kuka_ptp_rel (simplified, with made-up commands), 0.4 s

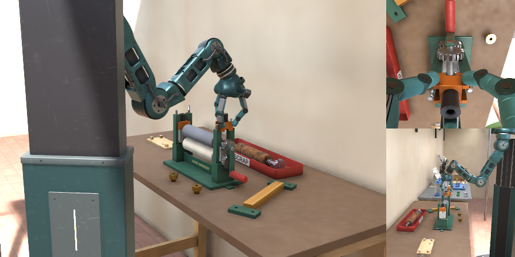R joints 47 23 107 -17 -96 -147, 373 -337 220, 10 7 -99, -10 99 6, 40, tips 0 -26 152, 22 13 152, -29 17 156. Torso joints 782. Base. Camera -1183 -336 574, 97 7 -24, 7 -100 1

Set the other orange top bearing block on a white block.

PTP_REL {A1 -0.01, A2 -2.89, A3 -4.48, A4 0.07, A5 7.03, A6 2.18}
GRIP(25.8)
